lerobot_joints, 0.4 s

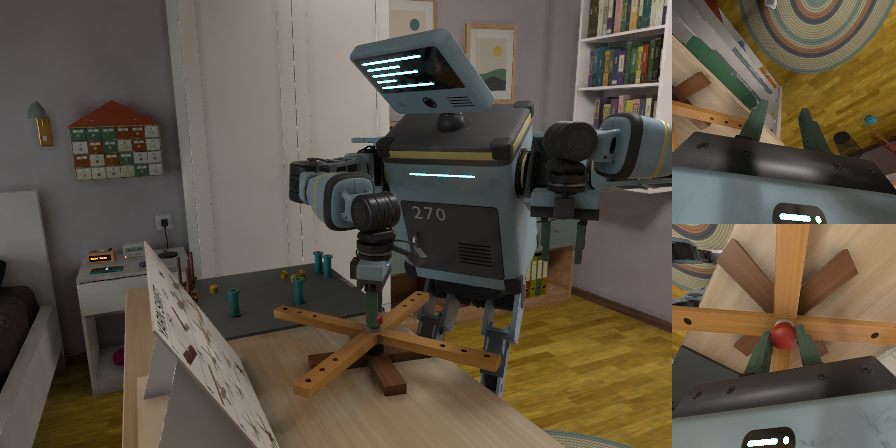R joints 115 3 -95 68 -88 87 -43, 546 21 94, -1 -3 -100, 95 31 -2, 33. L joints 139 71 -98 127 -75 97 -118, 377 323 214, 1 0 -100, -10 99 0, 44. Torso joints 429. Base. Camera 1341 469 482, -81 -54 -22, -55 84 -3
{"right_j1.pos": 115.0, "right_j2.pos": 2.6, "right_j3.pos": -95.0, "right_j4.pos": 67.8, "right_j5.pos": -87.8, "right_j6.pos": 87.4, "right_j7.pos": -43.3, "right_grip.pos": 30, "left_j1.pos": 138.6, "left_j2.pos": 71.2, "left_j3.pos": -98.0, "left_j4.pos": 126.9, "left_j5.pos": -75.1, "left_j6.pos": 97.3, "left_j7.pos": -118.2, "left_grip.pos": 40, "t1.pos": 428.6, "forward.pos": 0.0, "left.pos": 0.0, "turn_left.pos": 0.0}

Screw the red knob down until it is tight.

{"right_j1.pos": 114.7, "right_j2.pos": 2.9, "right_j3.pos": -95.1, "right_j4.pos": 68.2, "right_j5.pos": -88.4, "right_j6.pos": 86.7, "right_j7.pos": 6.7, "right_grip.pos": 22, "left_j1.pos": 138.6, "left_j2.pos": 71.1, "left_j3.pos": -98.0, "left_j4.pos": 126.7, "left_j5.pos": -75.1, "left_j6.pos": 97.4, "left_j7.pos": -118.3, "left_grip.pos": 40, "t1.pos": 428.4, "forward.pos": 0.1, "left.pos": 0.1, "turn_left.pos": 0.0}
